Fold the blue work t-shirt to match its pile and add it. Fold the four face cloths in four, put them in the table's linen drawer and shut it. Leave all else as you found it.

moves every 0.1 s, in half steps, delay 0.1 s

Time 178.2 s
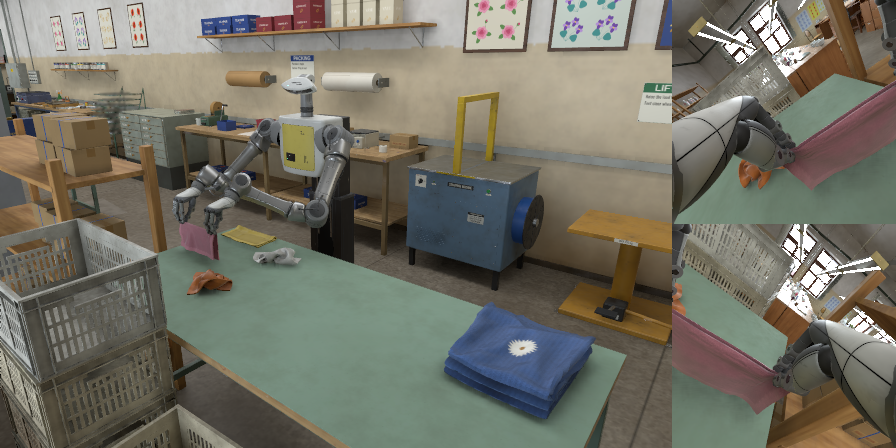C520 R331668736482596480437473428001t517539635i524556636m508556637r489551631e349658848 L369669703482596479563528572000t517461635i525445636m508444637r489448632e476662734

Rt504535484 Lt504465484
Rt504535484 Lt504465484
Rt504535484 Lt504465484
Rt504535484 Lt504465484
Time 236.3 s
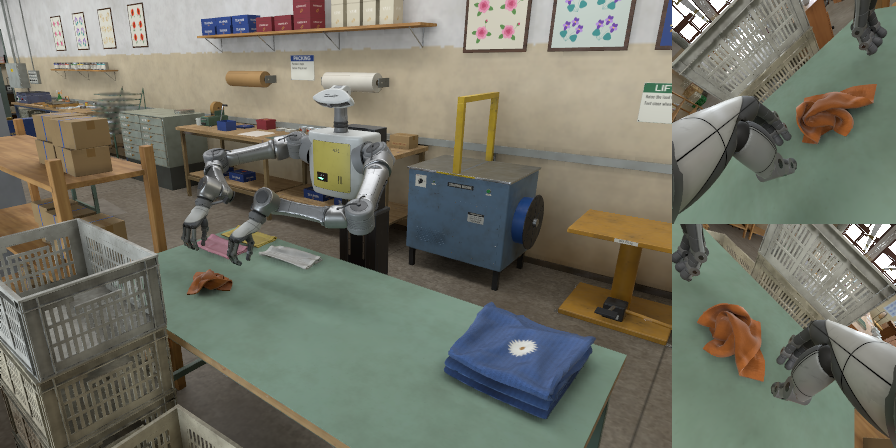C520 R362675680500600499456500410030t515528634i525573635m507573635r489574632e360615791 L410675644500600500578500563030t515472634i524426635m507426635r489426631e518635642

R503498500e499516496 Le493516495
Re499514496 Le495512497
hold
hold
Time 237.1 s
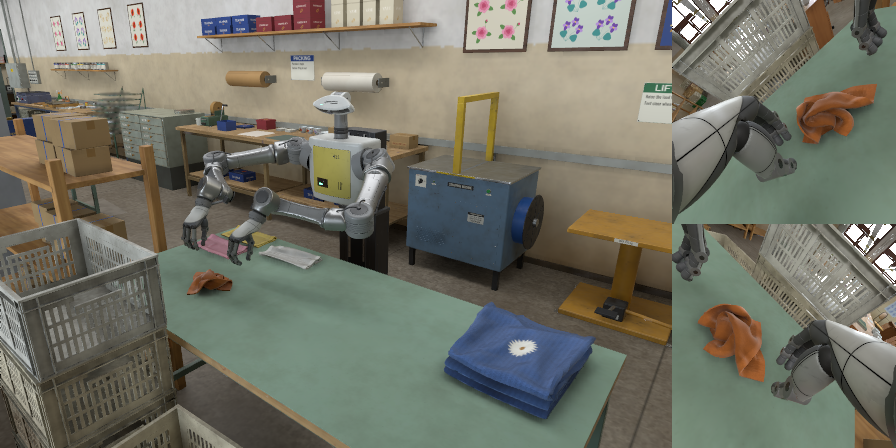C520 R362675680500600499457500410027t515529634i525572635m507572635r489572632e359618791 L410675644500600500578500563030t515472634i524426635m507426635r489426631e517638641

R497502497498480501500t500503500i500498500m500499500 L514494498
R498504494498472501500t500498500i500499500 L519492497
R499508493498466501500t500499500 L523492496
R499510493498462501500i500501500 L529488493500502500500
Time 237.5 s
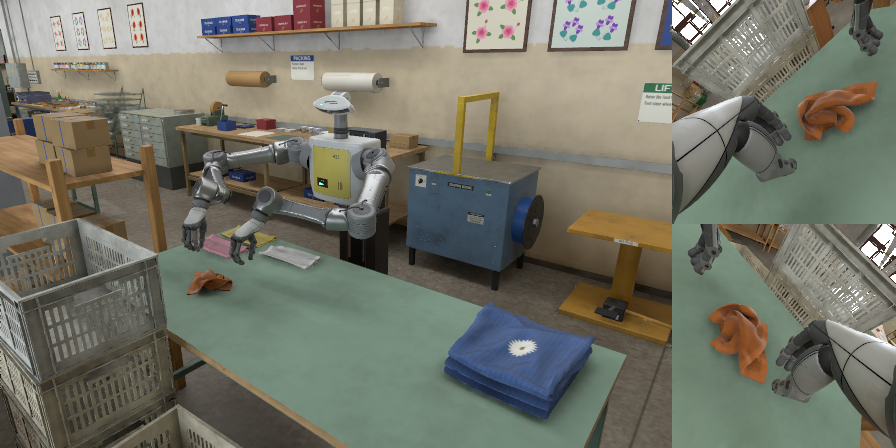C520 R361676679500600499472499404023t515532634i525570635m507571635r489571632e359617792 L413674643500600500578500563030t515472634i524426635m507426635r489426631e519638641

R499512493498462501500 L533488492
R498512491500462500500 L539488490
R498512491499464498500 L543488492500502500500
R499512493497466500500 L545488490
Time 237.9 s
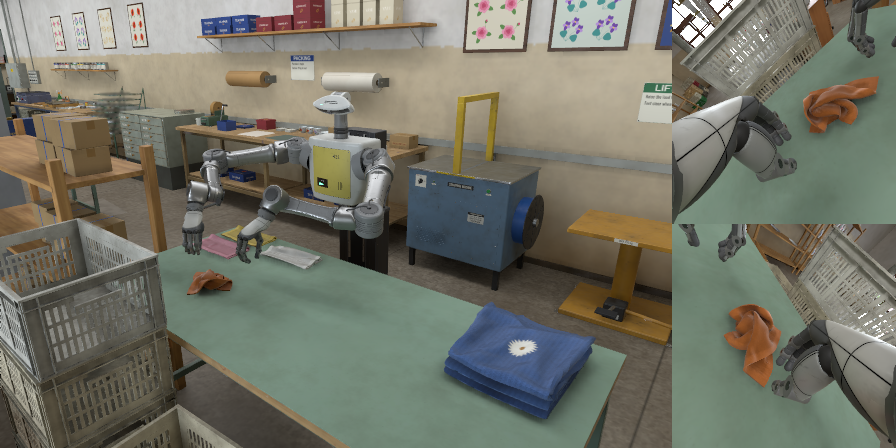C520 R361679677500600499498499400024t515531634i525571635m507571635r489571632e359615791 L420672642500600500578500562030t515472634i524426635m507426635r489426631e526637639

R500512494498468501500 L545488490500502500500
R502512493498468501500 L547488490
R499514493500470500500 L550488488500502500500
R502516493500472500500 L552488487
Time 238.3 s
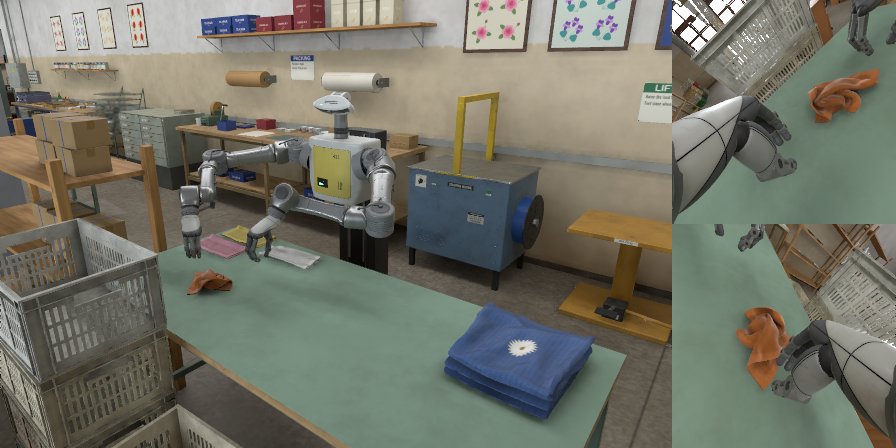C520 R360682675500600497521497402024t515531634i525571635m507571635r489571632e360615787 L429669639500600500579500561030t515472634i524426635m507426635r489426631e535636637

R500516494500476500500 L553488488502502499500
R502518496500478500500 L555488490502504499500
R502518496500480500500 L556486488
R502518496500480500500 L562488486500502500500
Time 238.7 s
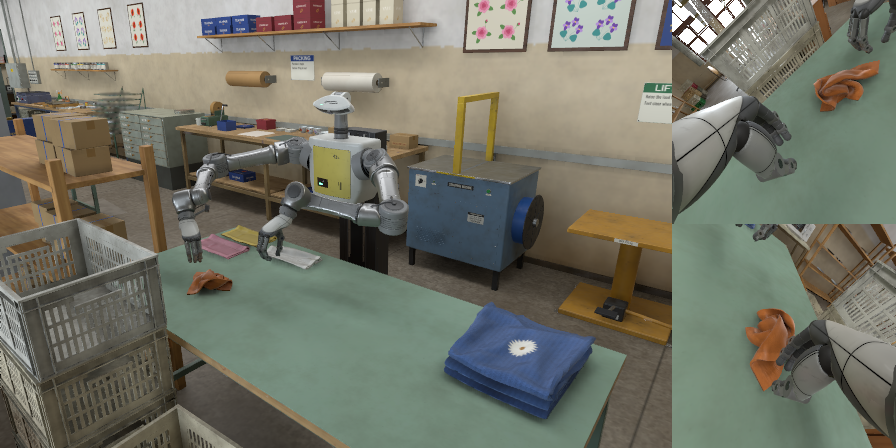C520 R360686674501600498538497407024t515531634i525571635m507571635r489571632e361618783 L440667637500600500580500560030t515472634i524426635m507426635r489426631e546633636

R502518496501482502500 L568488483500502500500e567474500
R503522497501482502500e511516467 L572488482500504500500
R503520497500484500500 L575486482502504499500
R503518497500488500500 L572488482502504499500
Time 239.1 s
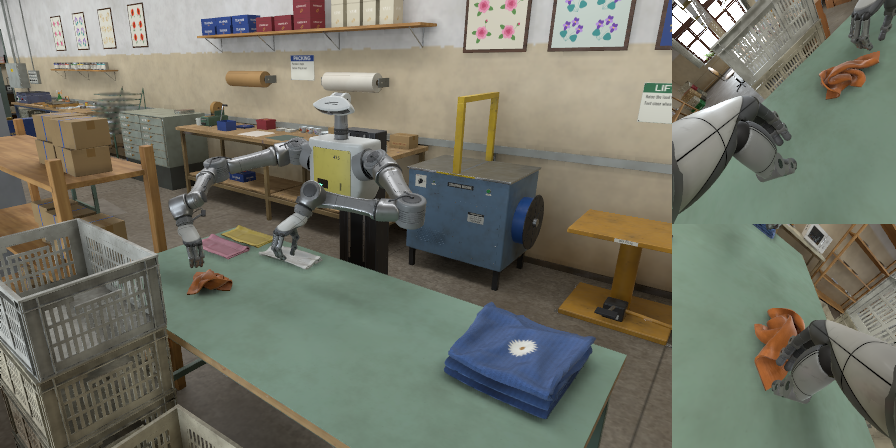C520 R360690672501600498550498413024t515531634i525571635m507571635r489571632e363622778 L454665633499600500582501558030t515472634i524426635m507426635r489426631e561628637

R504520499500490500500 L568488483
R503516497500492500500 L558490487500502500500
R502512499500494500500 L547492490500502500500
R500508500498496501500 L532494494
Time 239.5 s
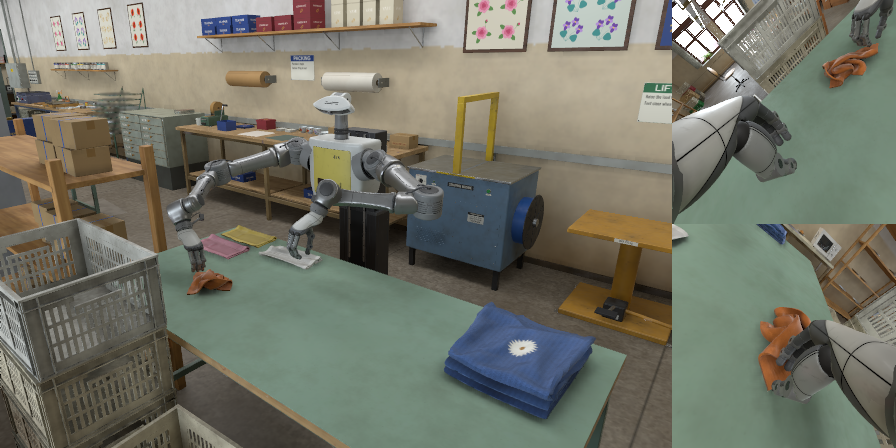C520 R361694671502600498556498417024t515531634i525571635m507571635r489571632e364625775 L467663630500600500583500556030t515472634i524426635m507426635r489426631e576622640

R501504502 L520496499
L508498501
hold
hold
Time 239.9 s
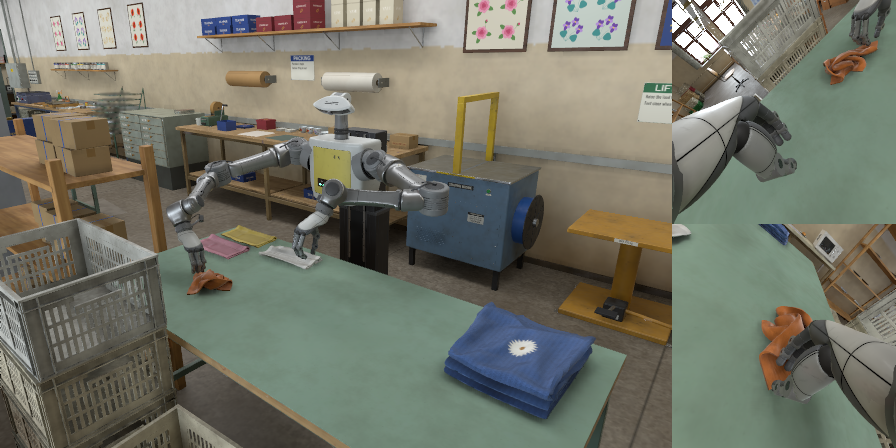C520 R361695671501600498557497418024t515531634i525571635m507571635r489571632e365626774 L470663629500600500583500556030t515472634i524426635m507426635r489426631e581619641

hold
hold
hold
R500498503
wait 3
R501502502
R501508502
R500510503
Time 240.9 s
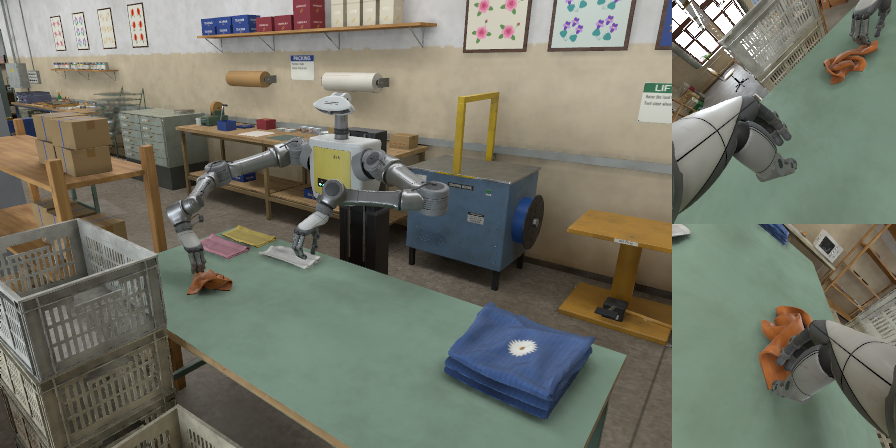C520 R361696671501600498557497418024t515531634i525571635m507571635r489571632e365626774 L470663629500600500583500556030t515472634i524426635m507426635r489426631e581619641

R500510503
R500506503
R503504503
R501502502
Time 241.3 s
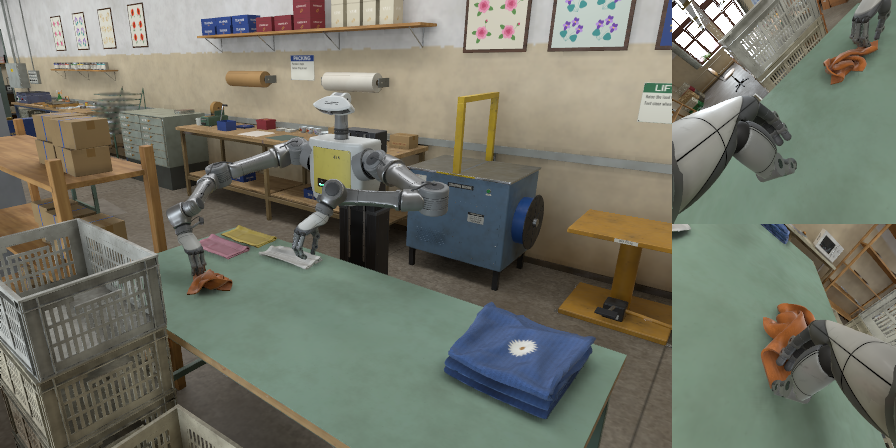C520 R361698671501600498557497418024t515531634i525571635m507571635r489571632e365627774 L470663629500600500583500556030t515472634i524426635m507426635r489426631e581619641

hold
R500500503
R501502504
R501504504
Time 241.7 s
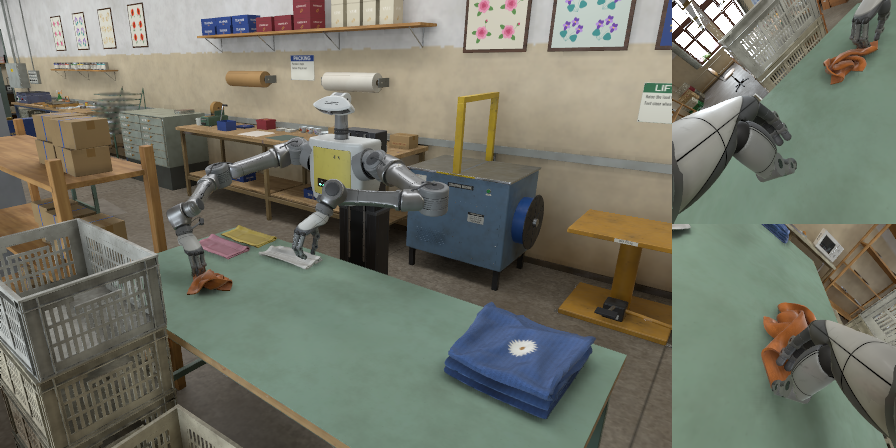C520 R361698671501600498557497418024t515531634i525571635m507571635r489571632e366628773 L470663629500600500583500556030t515472634i524426635m507426635r489426631e581619641

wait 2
R501502502i500499500
Rt500499500
R500504503
hold
Rm500500501
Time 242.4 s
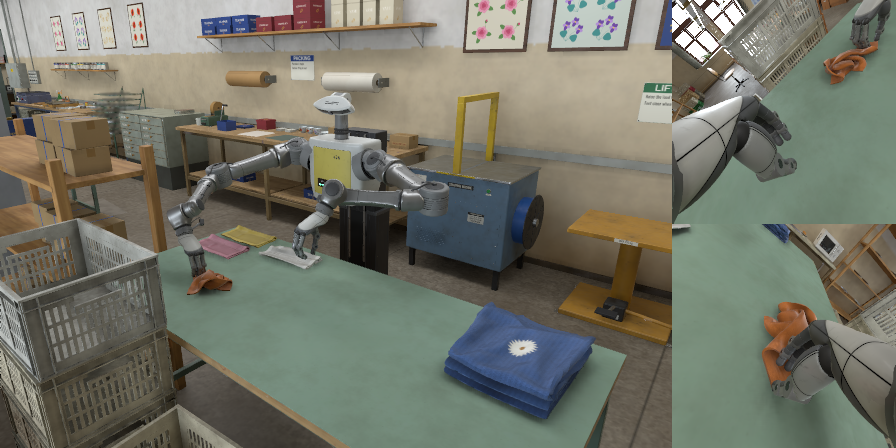C520 R361699671501600498557497418024t515531634i525570635m507570635r489571632e366628773 L470663629500600500583500556030t515472634i524426635m507426635r489426631e581619641

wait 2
Rt500502500i500496500m500497500r500495500
Rt501504500i500495500m500495500r500494500
R501502504i500495500m500495500r500494500
Rt501504500i500494500m500495500r500494499
Rt501503500i500494500m500495500r500494500
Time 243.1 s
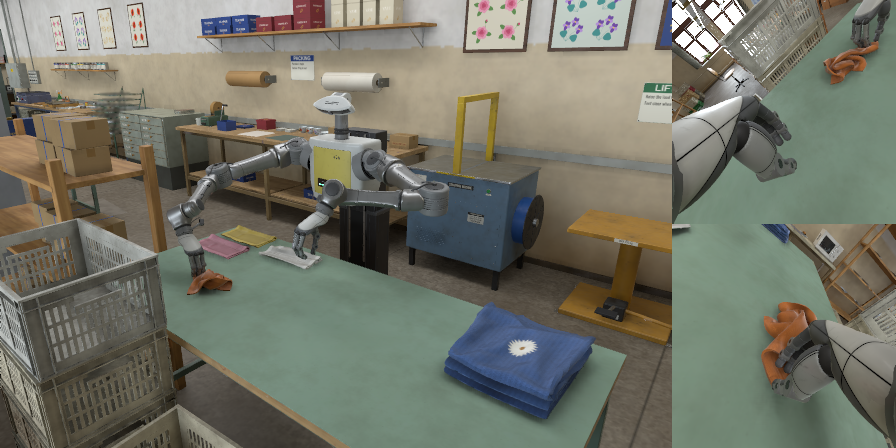C520 R361699671501600497557497418018t516533634i525567636m507567635r489566632e366628773 L470663629500600500583500556030t515472634i524426635m507426635r489426631e581619641

Rt501503501i500494500m500495500r500494500
R500504503t501504500i500493499m500495500r500495500
Rt501505500i500493499m500495500r500494500
Rt501506500i500494500m500495500r500494500
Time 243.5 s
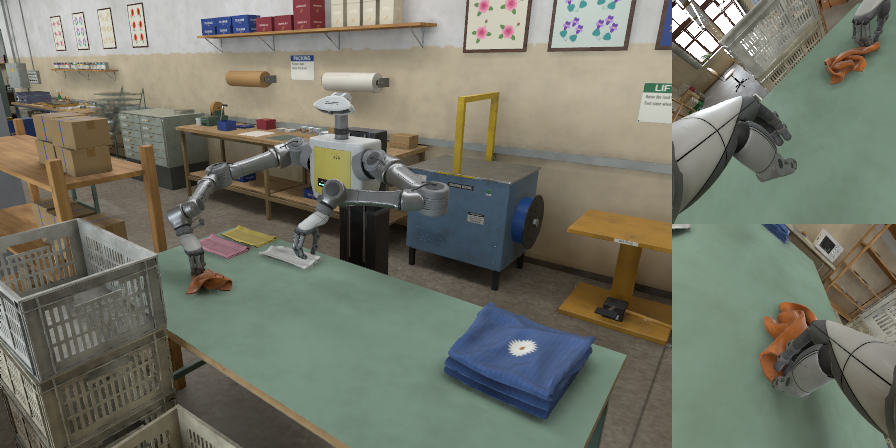C520 R361699671501600497557497418008t516536635i525561636m507561635r489559632e366628773 L470663629500600500583500556030t515472634i524426635m507426635r489426631e581619641

R501502504i500495500m500495500r500495500
Rt501506500i500495499m500495500
R501504504t501506500m500495500
Rt501506500
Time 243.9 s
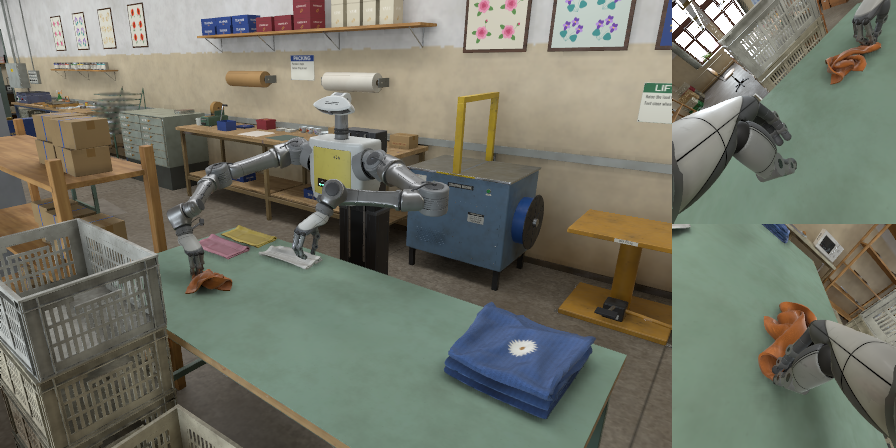C520 R361699671501600498557497418000t517542635i525553635m507554636r489552632e366628773 L470663629500600500583500556030t515472634i524426635m507426635r489426631e581619641

Rt501507499i499498499m500499499
Rt502516494i497493497m499495497
Rt503527488i495486494m499492496
Rt504534483i494482491m499489494
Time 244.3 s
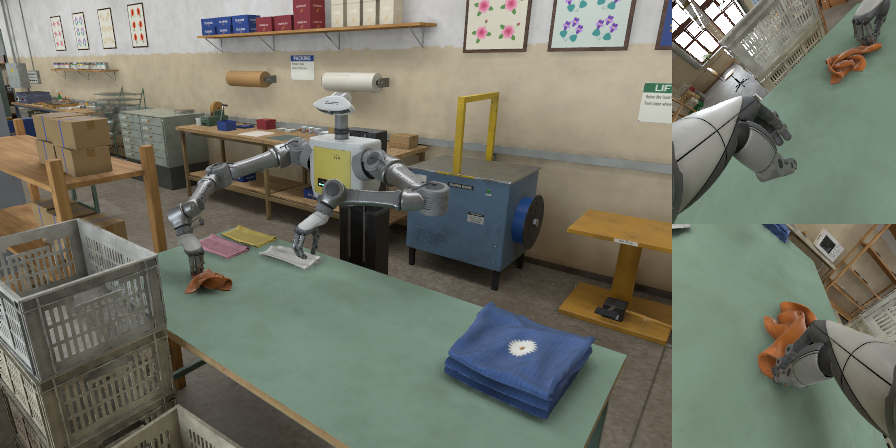C520 R361699671501600498557497418000t517545635i525552635m506553635r489551632e366628773 L470663629500600500583500556030t515472634i524426635m507426635r489426631e581619641

R500504503t504532484i496479490m500491495
Rt504531485
Rt504530485i494480490m499497498
R503506503t504530485m499497499
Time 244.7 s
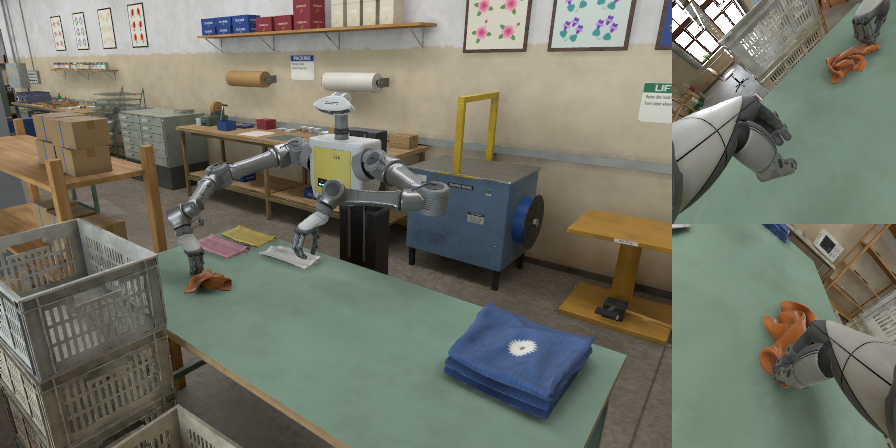C520 R361699671501600498557497418000t518548634i525554636m507545632r489551632e366628773 L470663629500600500583500556030t515472634i524426635m507426635r489426631e581619641

Rt504530485
Rt503529485
Rt503529485i493480491
Rt503529485
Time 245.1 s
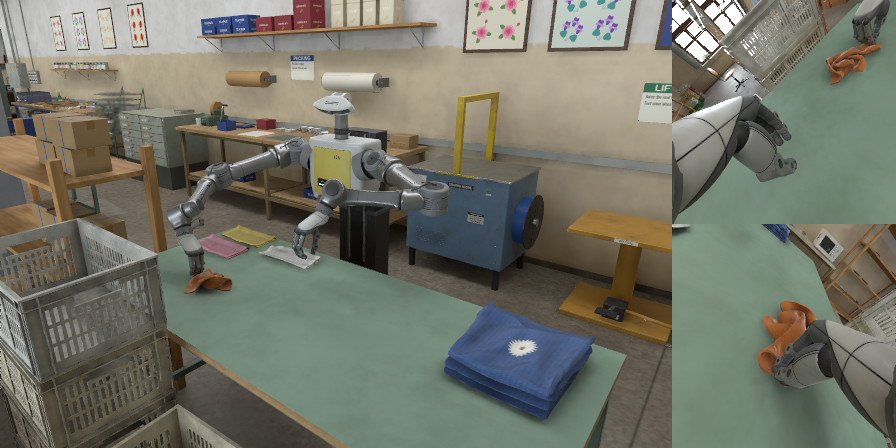C520 R361699671501600497557497418000t518549634i527554636m506545632r489551632e366628773 L470663629500600500583500556030t515472634i524426635m507426635r489426631e581619641

Rt503529485m499497498
Rt503529485
Rt503529485
Rt503529485
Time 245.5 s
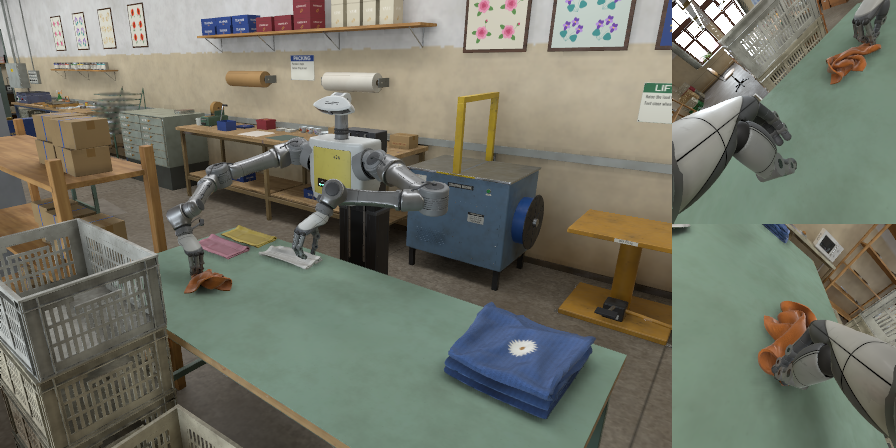C520 R361699671501600498557497418000t518549634i527554636m505544632r489551632e366628773 L470663629500600500583500556030t515472634i524426635m507426635r489426631e581619641

Rt503529485
Rt503529485
Rt503529485
Rt503529485
Rt503529485
Rt503529485
Rt503529485
Rt503529485
R501498502t503529485
Rt503529485
R503492503503500500500t503529485
R503480503t503529485
R503464503503498503500t503529485
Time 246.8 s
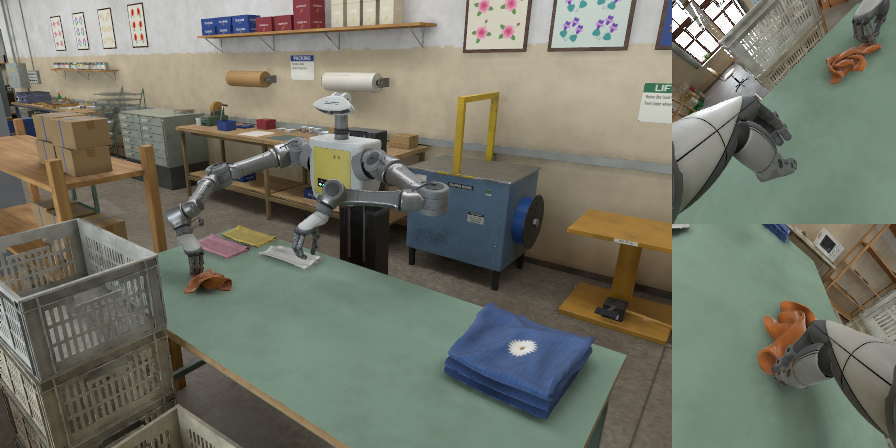C520 R361699671501600498557498418000t518549634i527554636m505544631r489551632e366628773 L470663628500600500583500556030t515472634i524426635m507426635r489426631e581619641

R503454503t503529485
R504446502501500502500t503529485
R507440499502502499500t503529485
R510438496502504499500t503529485 L501498502
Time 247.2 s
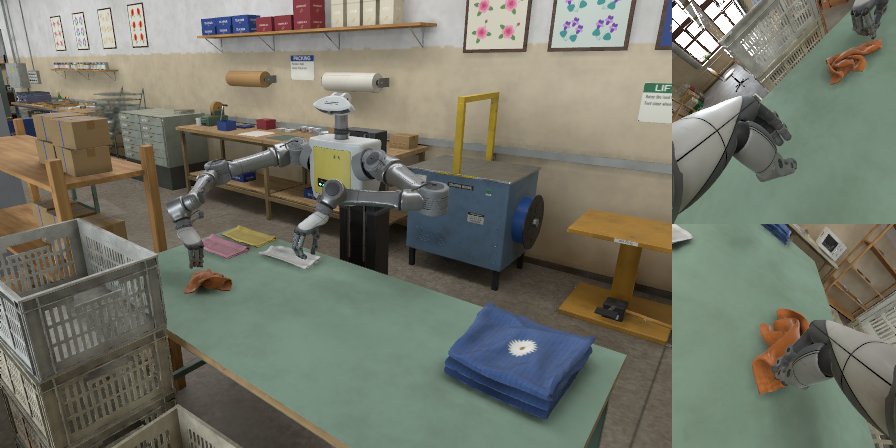C520 R361690671500600500557500418000t518549634i527554636m505544631r489551632e364623774 L470663629500600500583500556030t515472634i524426635m507426635r489426631e581619641

R513438494500508500500t499497501i498501500m501511504r500504500e495460494
R516438491500510500500e496462493
R518438487500510500500e500468494
R522438486500512500500t500501499i499496498m501506502e501470489
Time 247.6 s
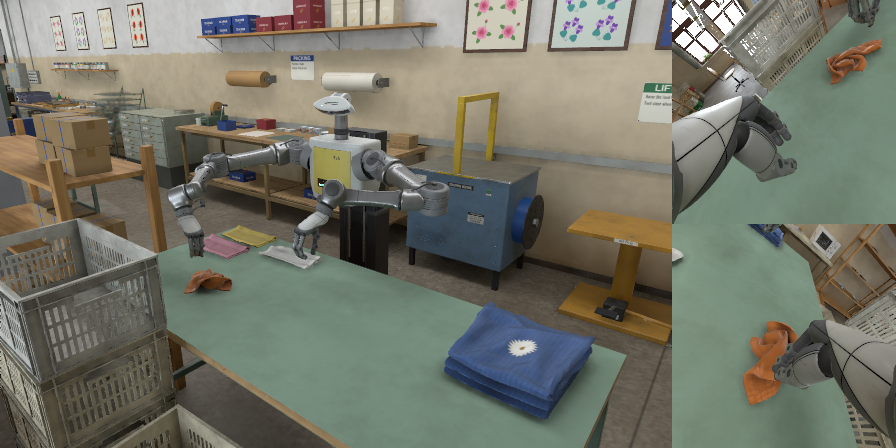C520 R364678669500600500553500415000t518548634i526557637m506548633r489554632e363615775 L470663628500600500583500556030t515472634i524426635m507426635r489426631e581619641

R524440485500512500500e502468493
R525442483500512500500t500499500i499497499m500505503e502470493
R527440482499514498500t500501500i499496499m500505503e502468487
R527442482500514500500
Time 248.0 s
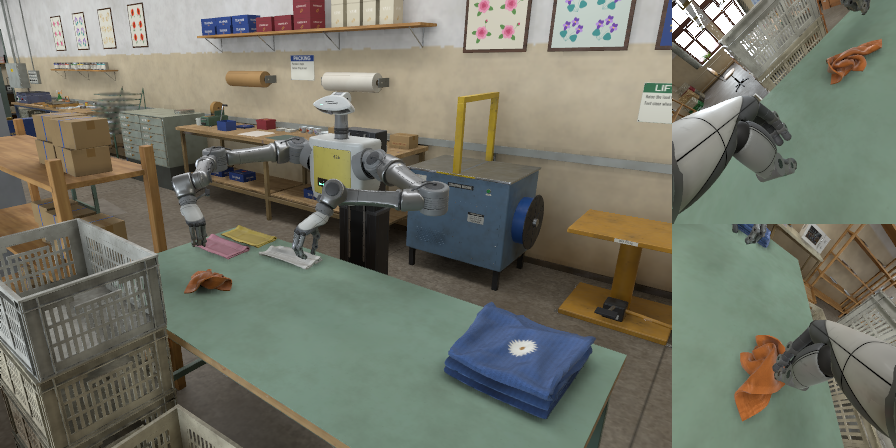C520 R368667666500600501547501412000t518548634i526558636m506549632r489555632e363608774 L470663628500600500583500556030t515472634i524426635m507426635r489426631e581619641

R524442482500512500500t500500499i499496499
R528446483500510500500t500498500i499497499m500505503
R525444483500510500500t500499500
R527444485500510500500t500501499i499496498
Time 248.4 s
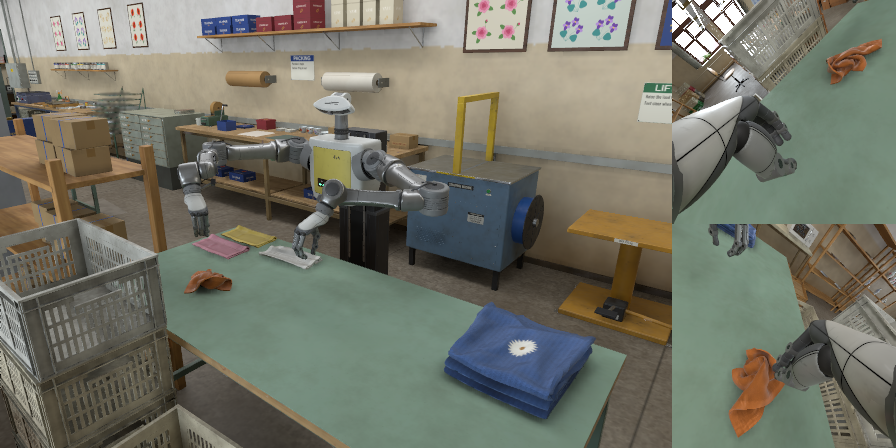C520 R373654662500600501538501407000t518548633i526558637m506550633r489555632e364602772 L470663628500600500583500556030t515472634i524426635m507426635r489426631e581619641

R527446485498508501500
R529446485498508501500
R529446485500508500500i499497499e513470478
R529446485499506498500m499504502e514464477
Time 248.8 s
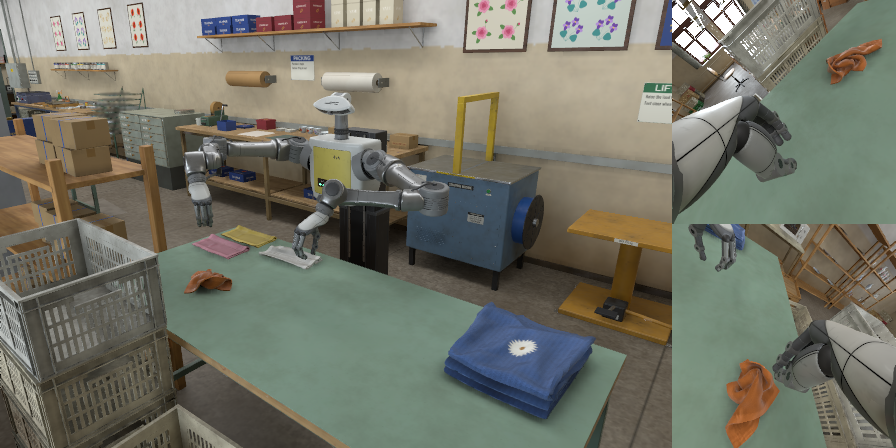C520 R379644658500600501532501405000t518548633i526557636m506550633r489555632e365596769 L470663628500600500583500556030t515472634i524426635m507426635r489426631e581619641

R532448485499506498500m499504502e514468480
R534448487500508500500t500501499
R534446487500508500500
R535448485500506500500
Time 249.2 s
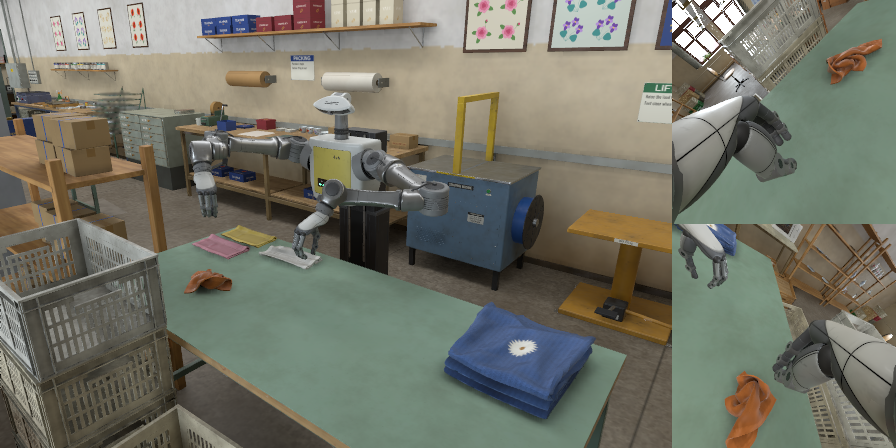C520 R384634654500600500528500404000t518547633i526557636m505553635r489555632e368588765 L470663628500600500583500556030t515472634i524426635m507426635r489426631e581619641

R535450485500506500500m501500500
R538450486500506500500
R538450486500506500500
R541450486498506501500
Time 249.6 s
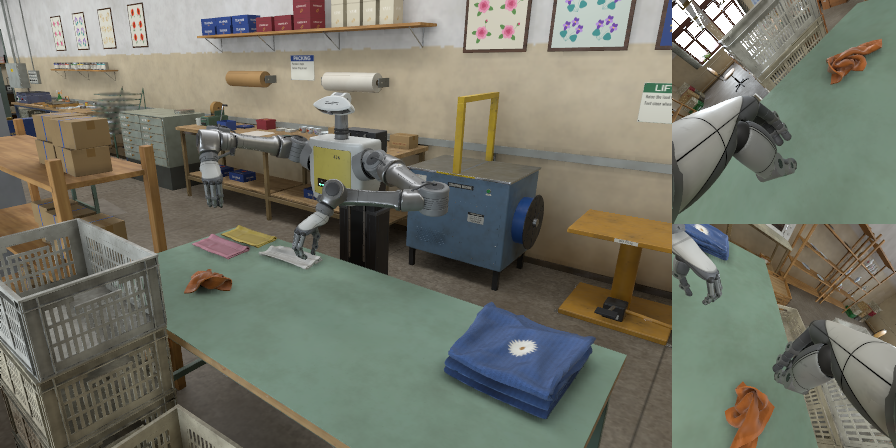C520 R392623650500600501522501403000t518546633i526557636m505554635r489555632e371583761 L470663628500600500583500556030t515472634i524426635m507426635r489426631e581619641

R541450486498506501500
R539452487500506500500m500499499
R536456487499504498500e526472475
R532464488499504498500m501499499
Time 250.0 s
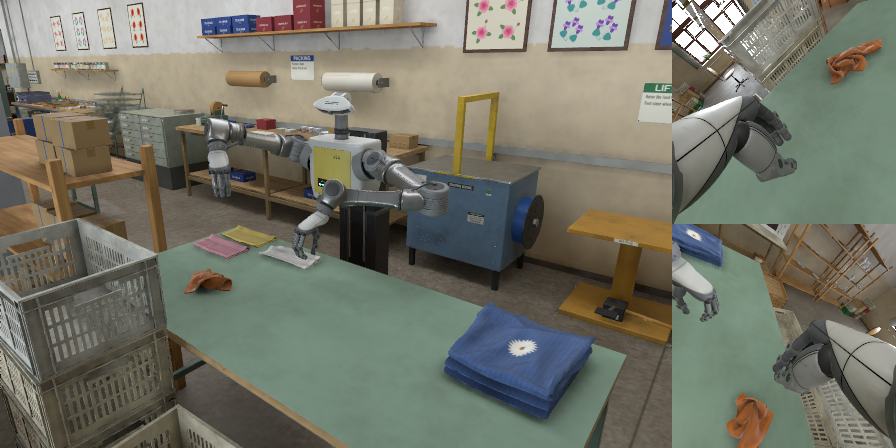C520 R401613647500600501518501402000t518546633i526557636m506554635r489555632e376577756 L470663628500600500583500556030t515472634i524426635m507426635r489426631e581619641

R525470492
R520476496500502500500
R513484499
R508490501
